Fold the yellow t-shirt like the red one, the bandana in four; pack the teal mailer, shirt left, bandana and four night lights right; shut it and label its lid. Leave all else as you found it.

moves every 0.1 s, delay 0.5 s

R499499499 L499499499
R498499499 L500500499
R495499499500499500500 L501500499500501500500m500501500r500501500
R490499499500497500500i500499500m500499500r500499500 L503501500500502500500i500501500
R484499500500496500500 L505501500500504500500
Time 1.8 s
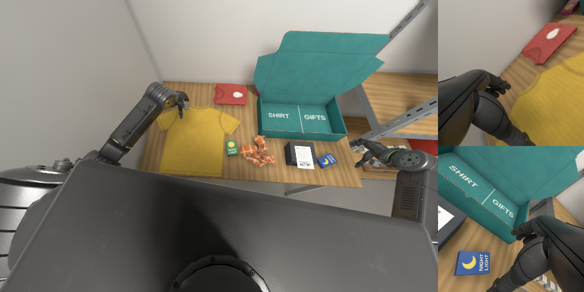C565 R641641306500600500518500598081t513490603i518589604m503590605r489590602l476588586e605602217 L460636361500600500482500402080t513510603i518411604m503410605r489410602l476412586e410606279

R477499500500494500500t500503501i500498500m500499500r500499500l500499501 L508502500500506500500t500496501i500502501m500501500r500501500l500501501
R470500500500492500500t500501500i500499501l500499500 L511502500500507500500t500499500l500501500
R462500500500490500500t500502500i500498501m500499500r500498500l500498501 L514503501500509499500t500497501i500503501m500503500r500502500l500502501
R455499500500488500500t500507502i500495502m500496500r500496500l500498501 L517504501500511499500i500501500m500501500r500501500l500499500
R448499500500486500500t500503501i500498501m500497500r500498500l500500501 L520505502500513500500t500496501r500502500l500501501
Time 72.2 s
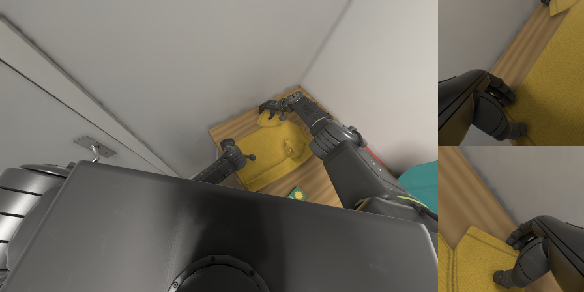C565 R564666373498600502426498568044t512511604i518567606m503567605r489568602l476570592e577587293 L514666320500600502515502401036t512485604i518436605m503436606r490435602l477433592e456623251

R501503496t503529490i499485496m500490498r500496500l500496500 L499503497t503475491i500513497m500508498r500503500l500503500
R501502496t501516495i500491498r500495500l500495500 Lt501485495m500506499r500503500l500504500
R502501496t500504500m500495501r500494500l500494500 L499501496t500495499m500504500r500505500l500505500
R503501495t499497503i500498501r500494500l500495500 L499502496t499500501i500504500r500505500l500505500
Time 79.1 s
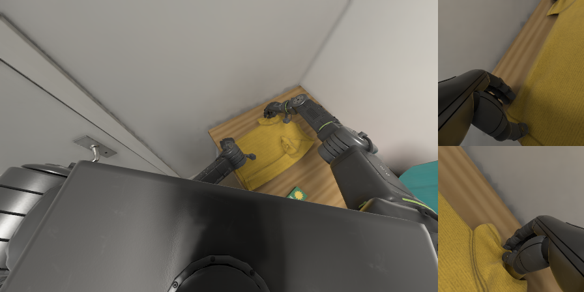C565 R567666370497600502426496568000t514539602i519549606m504546605r490541603l477543591e584588289 L514663319500600500512500401039t513487604i518434606m503434605r490434602l477432592e456623249

L500500500
L500501500
L500502500
L499503500
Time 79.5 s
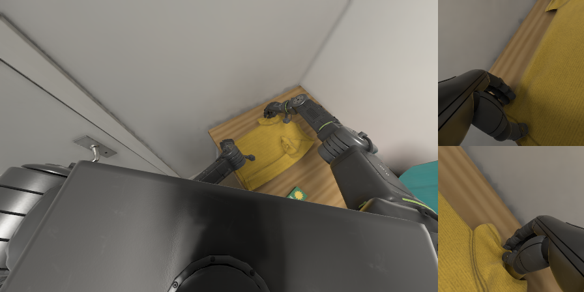C565 R567666370497600502426496568000t514539602i519549606m504546605r490541603l477543591e584588289 L514665319500600500512500401040t513487604i518434606m503434605r490434602l477432592e456623249

L499503499
Rt503524486 L499504499
R499501498 Lt500498500i500502500m500502500r500502500l500501500
L499503499t500494500i500503500r500506500l500506500
L499502498t501487498i500507499m500503499
Lt502476495i500513498m500506499r500505500l500505500
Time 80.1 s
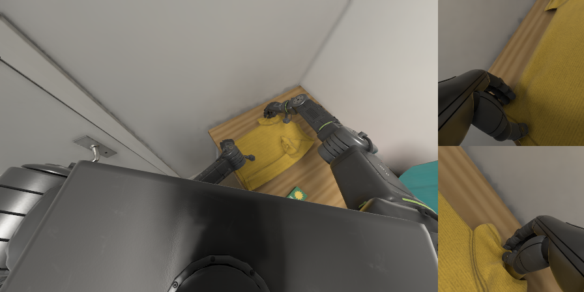C565 R567666370497600502426496568000t514539602i519549606m504546605r490541603l477543591e584588290 L514666319500600500512500401039t513487604i518435605m503434605r490434602l477432592e456623249

Lt503471490i500517496m500509498r500504500l500504500
L500502498t502480493m500508499r500505500l500505500
L500502497t500495499i500506499m500506500r500506500l500506500
Lt499503502i500503500r500506500l500506500
L500502497t499505503i500502501r500505500l501505500
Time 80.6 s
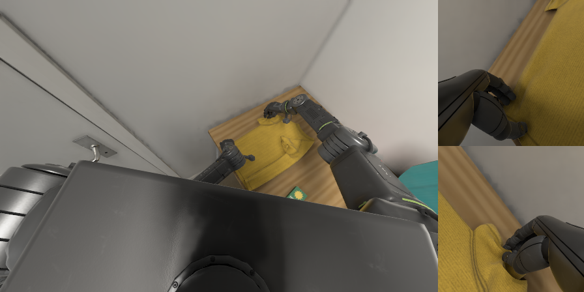C565 R567666370497600502426496568000t514539602i519549606m504546605r490541603l477543591e584589290 L514666319500600500512500401033t513483604i518437605m503436605r490439602l477437592e456623249

Lt499506503m500501501r500504500l501504500
L499503497t499505503i500500501r500503500l500503500
L499503497t499504502
L499503496i500501500m500501500r500502500l500502500
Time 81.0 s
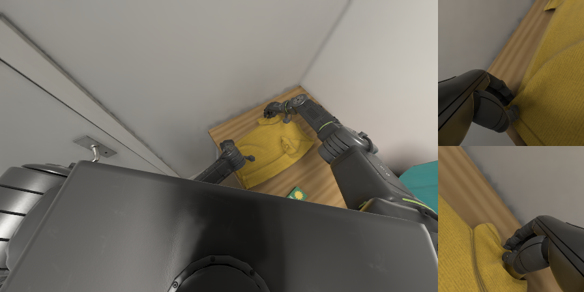C565 R567666370497600502426496568000t514539602i519549606m504546605r490541603l477543591e584589289 L514666319500600500512500401001t515461599i518449603m503445603r490445602l476443592e456623248

Lt500499500i500502500m500502500r500502500l500502500
L499503497t500501500
Li500501500
L499503498t500503501r500501500l500501500
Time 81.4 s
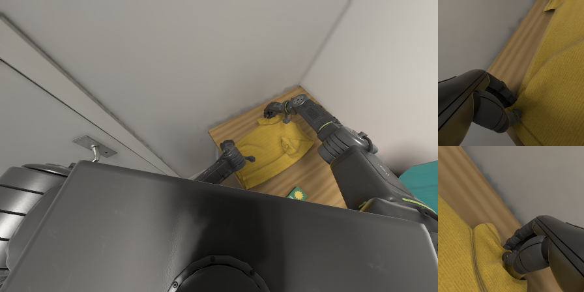C565 R567666370497600502426496568000t514539602i519549606m504546605r490541603l477543591e584589290 L514666318500600500512500401006t514467602i518450604m503447604r490450602l477448592e456623248

Li500500501m500500501
Lt499503501i500499501
hold
Ri498479491 Lr500501500l500501500
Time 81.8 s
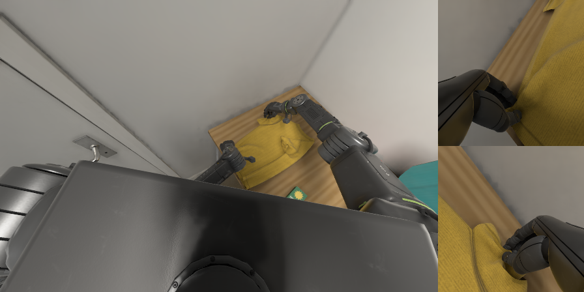C565 R567666370497600502426496568000t514539602i519549606m504546605r490541603l477543591e584589290 L514666318500600500512500401005t513468603i518450604m503449604r490453602l477451592e456623248

Lt500502501
hold
Rm500491496l500499500 Lt500499500i500501500m500501500
L499503499t500495498i500504499m500502499
L499502499t501490496i499507498m500504499
Lt501489496i499507498
hold
L499502499r500501500l500501500
Lt501491497i500506498m500502499
hold
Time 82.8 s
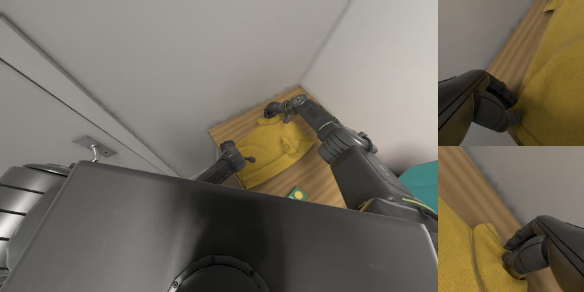C565 R567666370497600502426496568000t513538602i517549606m503546605r490541603l477542591e584589290 L514666318500600500512500401006t513469603i518451605m503450605r490454602l477453592e456623248

Lr500501500
Ll500501500
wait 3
R500500498 L499501499
R500499498
R500498498500501500500 L499500499
R501495497501501501500 L499499499
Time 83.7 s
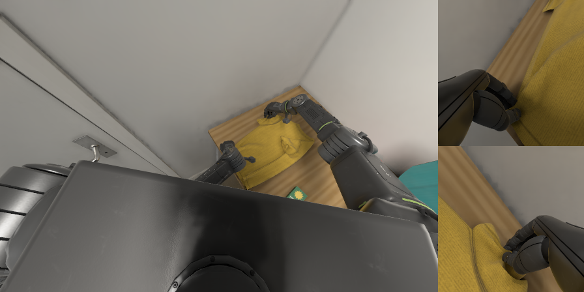C565 R567666370497600502426496568000t513538602i517549606m502546605r490541603l477542591e584589290 L514666317500600500512500401000t513465603i518452604m503452604r490456602l476454592e456623248

R502492496502502501500 L500497498500501500500
R502489495502502502500 L500496498
R503488493502503502500 L500494497m500502500
R503487491502503503500 L500493497
R505487489503504503500 L501493497
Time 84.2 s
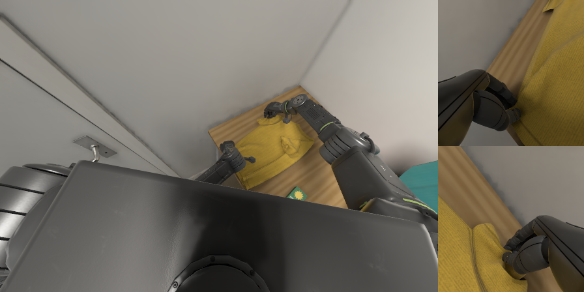C565 R567665369497600502427497568000t513538602i517550606m502546605r490541603l477542591e585588289 L514666317500600500512500401000t513465603i518452605m503452604r490456602l476454592e456623247

R506487487503504503500 L501493496t501491497m500502499r500501500
R507488485503504503500 L501494496i499507498
R508489484504504504500 L501494495
R509491481505505505500r500499499 L502495495500501500500t501491496m500502499l501501500
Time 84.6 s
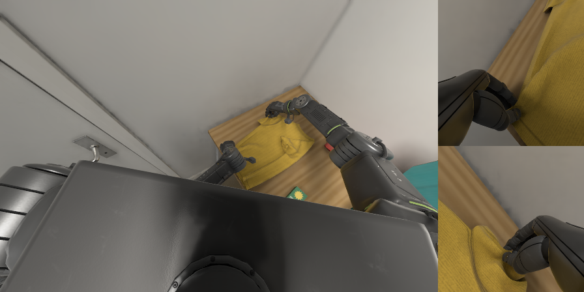C565 R568662368496600505429494570000t513539602i517550606m502546605r490541603l477542591e590588285 L514664317500600500511500401000t513465603i518452605m503452604r490456602l476454592e456623247

R511492479506506505500 L502496494500502500500t501490496i500508497
R513492476506506505500 L503496493m501503499
R514493473506506505500 L503496493500502500500
R515495471506506506500 L503497493r500501500
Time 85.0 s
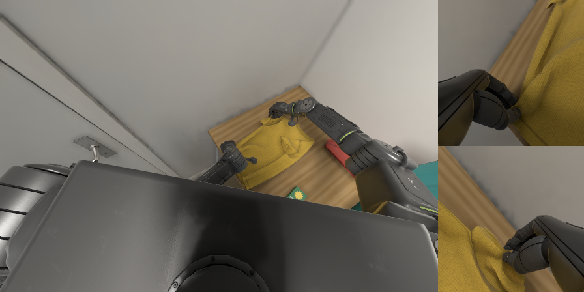C565 R571658364493599508432489573000t513539602i517550606m502546605r490541603l477542591e599587279 L515662316500600500511500401000t513465603i517452605m503453604r490457602l476454592e456623246

R515496471507506506500i499478490 L503498493
R515497472507506506500 L502498493501502500500
R514499473507506505500 L502499493
R513501474507506505500 L502500493501503500500
